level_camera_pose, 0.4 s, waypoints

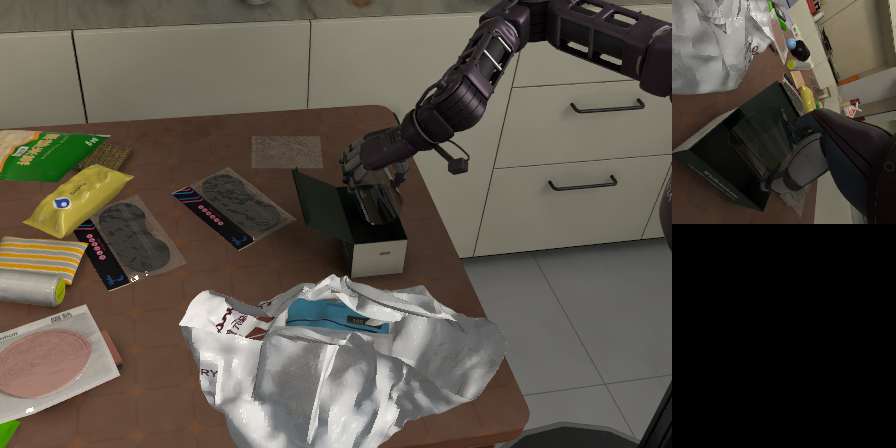R 109 801 1030, -6 95 32, -98 0 -19, 62, tips 13 5 105, 18 80 107, 4 78 105, -11 75 102, -23 89 84. Base. Camera 1720, 4 65 76, 100 -6 0
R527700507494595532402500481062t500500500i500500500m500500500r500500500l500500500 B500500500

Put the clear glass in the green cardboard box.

R527708507493594533402500481047t499528496i499487502m500489499r500496500l500499501
